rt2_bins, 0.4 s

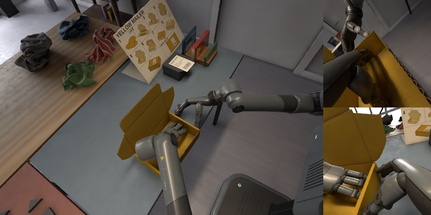R 516 -68 56, 7 79 -61, 98 -16 -9, 95, tips 17 -9 123, 29 103 125, 6 102 125, -18 102 121. L 522 47 13, 6 -5 -100, 8 100 -4, 96, tips 17 32 110, 32 -130 107, 6 -128 111, -20 -126 108. Base. Camera 328 303 794, 36 -42 -83, -84 -53 -10

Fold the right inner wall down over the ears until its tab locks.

0 160 96 129 128 128 133 9 129 129 128 128 130 127 128 128 128 128 128 128 158 97 128 128 128 133 0 128 128 128 128 131 130 128 128 128 128 128 128 128 128 128
